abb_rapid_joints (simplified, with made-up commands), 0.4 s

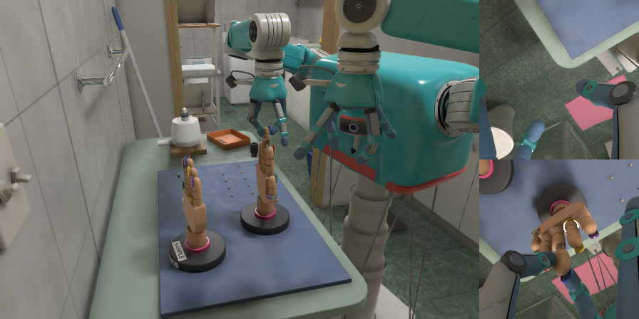R joints 111 20 -70 77 108 -97 -97, 408 50 264, 0 -1 -100, -100 2 0, 11, tips 0 -13 123, 80 0 120, 0 12 123, -77 0 121. L joints 109 81 -77 108 -62 100 -35, 398 301 309, 0 0 -100, 2 -100 0, 47, tips 0 30 123, 95 0 110, 0 -30 123, -95 0 110. Torso joints 390. Base. Camera 767 699 526, -37 -83 -41, -91 41 -1
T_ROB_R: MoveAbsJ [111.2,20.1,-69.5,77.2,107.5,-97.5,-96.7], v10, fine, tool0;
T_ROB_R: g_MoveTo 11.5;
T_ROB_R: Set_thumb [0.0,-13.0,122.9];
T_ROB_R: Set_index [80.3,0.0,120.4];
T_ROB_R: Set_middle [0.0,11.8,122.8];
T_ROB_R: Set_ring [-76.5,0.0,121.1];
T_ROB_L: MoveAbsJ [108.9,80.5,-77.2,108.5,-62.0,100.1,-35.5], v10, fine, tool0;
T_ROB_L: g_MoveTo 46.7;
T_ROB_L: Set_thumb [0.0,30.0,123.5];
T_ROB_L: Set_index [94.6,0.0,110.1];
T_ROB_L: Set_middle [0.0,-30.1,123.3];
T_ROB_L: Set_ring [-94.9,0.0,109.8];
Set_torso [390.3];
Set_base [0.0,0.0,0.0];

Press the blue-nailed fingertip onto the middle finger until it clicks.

T_ROB_R: MoveAbsJ [110.5,20.2,-69.4,78.0,106.9,-96.7,-97.9], v20, fine, tool0;
T_ROB_R: g_MoveTo 0.2;
T_ROB_R: Set_thumb [0.0,-4.3,118.5];
T_ROB_R: Set_index [84.3,0.0,117.3];
T_ROB_R: Set_middle [0.0,-0.6,116.4];
T_ROB_R: Set_ring [-76.7,0.0,121.0];
T_ROB_L: g_MoveTo 46.8;
T_ROB_L: Set_thumb [0.0,30.1,123.5];
T_ROB_L: Set_index [96.4,0.0,108.2];
T_ROB_L: Set_middle [0.0,-30.2,123.2];
T_ROB_L: Set_ring [-96.1,0.0,109.0];
Set_base [-0.2,0.0,0.0];
